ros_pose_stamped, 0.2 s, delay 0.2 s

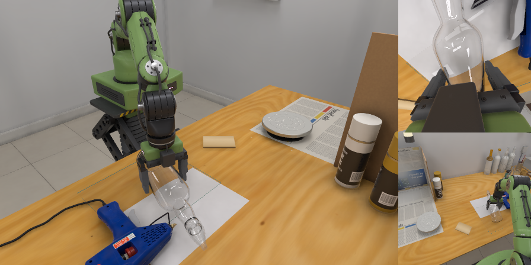R 467 -236 45, 0 0 -100, -34 -94 0, 94. Camera 941 -604 543, -59 63 -51, 73 68 0
pose: {position: {x: 0.4675, y: -0.2355, z: 0.0449}, orientation: {x: 0.985, y: -0.171, z: -0.002, w: 0.001}}
gripper: {position: 0.0940}

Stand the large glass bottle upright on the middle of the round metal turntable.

pose: {position: {x: 0.4671, y: -0.2357, z: 0.0454}, orientation: {x: 0.985, y: -0.171, z: -0.001, w: 0.001}}
gripper: {position: 0.0540}
